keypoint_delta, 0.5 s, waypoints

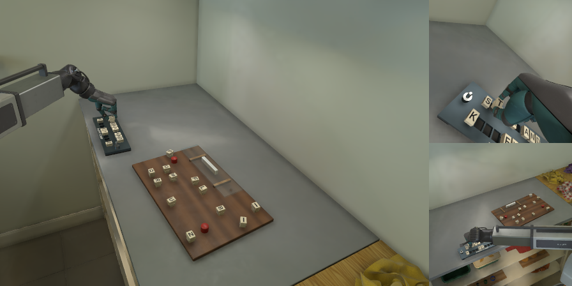R -403 605 1101, 4 100 2, 88 -5 48, 0, tips 15 41 122, 15 73 123, 7 33 71, -8 29 64, -17 31 56. Base. Camera 654, 3 54 84, 100 -6 0

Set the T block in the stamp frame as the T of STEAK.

R501513501494501496502501500t502514494i502486498m500500500r500500499l500500501 B500499500
